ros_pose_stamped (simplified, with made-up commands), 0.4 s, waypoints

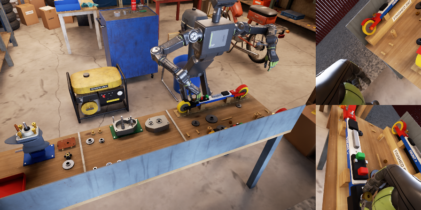R 416 -361 105, 0 1 -100, 56 83 0, 14, tips 16 33 124, 21 61 126, 4 64 125, -13 57 122, -28 58 110. L 402 287 224, 0 -1 -100, -96 27 0, 23, tips 15 -21 125, 15 -73 126, 6 -43 74, -10 -40 66, -21 -39 59. Base. Camera 1495 -1087 1089, -71 29 -64, 37 93 1
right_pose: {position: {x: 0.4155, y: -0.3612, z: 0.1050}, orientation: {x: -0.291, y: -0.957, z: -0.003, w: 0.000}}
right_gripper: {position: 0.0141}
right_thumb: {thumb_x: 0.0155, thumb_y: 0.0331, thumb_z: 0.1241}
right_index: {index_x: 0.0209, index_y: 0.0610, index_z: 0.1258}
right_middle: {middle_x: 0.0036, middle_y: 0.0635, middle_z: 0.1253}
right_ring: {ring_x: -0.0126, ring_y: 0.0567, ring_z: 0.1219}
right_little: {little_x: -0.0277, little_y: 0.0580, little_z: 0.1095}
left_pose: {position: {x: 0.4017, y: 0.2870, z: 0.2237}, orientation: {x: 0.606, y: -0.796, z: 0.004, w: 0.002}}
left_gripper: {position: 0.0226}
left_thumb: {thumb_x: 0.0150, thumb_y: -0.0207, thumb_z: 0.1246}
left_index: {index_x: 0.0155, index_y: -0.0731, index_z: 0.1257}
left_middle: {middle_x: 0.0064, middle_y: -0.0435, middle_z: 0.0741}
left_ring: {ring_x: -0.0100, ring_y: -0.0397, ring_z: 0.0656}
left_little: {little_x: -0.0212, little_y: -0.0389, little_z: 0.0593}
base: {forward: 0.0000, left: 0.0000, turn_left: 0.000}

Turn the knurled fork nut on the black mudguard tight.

right_pose: {position: {x: 0.4174, y: -0.3626, z: 0.1042}, orientation: {x: -0.291, y: -0.957, z: -0.003, w: 0.000}}
right_gripper: {position: 0.0217}
right_thumb: {thumb_x: 0.0155, thumb_y: 0.0293, thumb_z: 0.1242}
right_index: {index_x: 0.0212, index_y: 0.0643, index_z: 0.1256}
right_middle: {middle_x: 0.0043, middle_y: 0.0677, middle_z: 0.1251}
right_ring: {ring_x: -0.0126, ring_y: 0.0606, ring_z: 0.1218}
right_little: {little_x: -0.0277, little_y: 0.0620, little_z: 0.1095}
left_pose: {position: {x: 0.4019, y: 0.2871, z: 0.2236}, orientation: {x: 0.606, y: -0.796, z: 0.004, w: 0.002}}
left_gripper: {position: 0.0224}
left_thumb: {thumb_x: 0.0151, thumb_y: -0.0209, thumb_z: 0.1246}
left_index: {index_x: 0.0149, index_y: -0.0730, index_z: 0.1257}
left_middle: {middle_x: 0.0064, middle_y: -0.0435, middle_z: 0.0742}
left_ring: {ring_x: -0.0100, ring_y: -0.0398, ring_z: 0.0658}
left_little: {little_x: -0.0209, little_y: -0.0390, little_z: 0.0589}
base: {forward: -0.0001, left: -0.0001, turn_left: 0.000}
